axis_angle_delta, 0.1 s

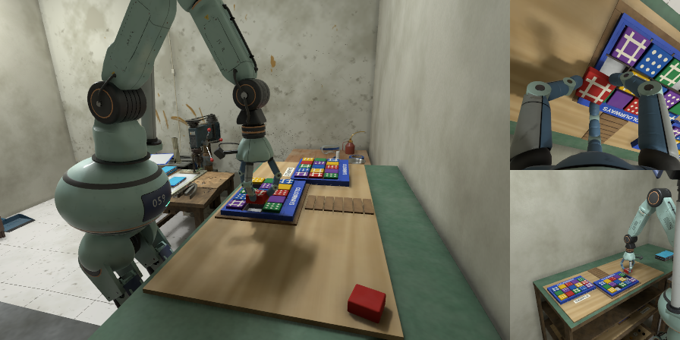R 399 -38 88, 1 -1 -100, 8 100 -1, 47, tips 0 -29 145, 29 15 146, -29 15 146. Base. Camera 600 -721 366, -27 92 -29, 96 27 -5

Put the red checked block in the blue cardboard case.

position: -1.6 2.8 -1.3; rotation: 0.10 0.17 0.98 4.0; gripper: 3.3; thumb: 0.0 1.1 -0.4; index: -2.1 -0.8 -0.8; middle: 2.0 -0.8 -0.8
base: 0.0 0.0 0.0
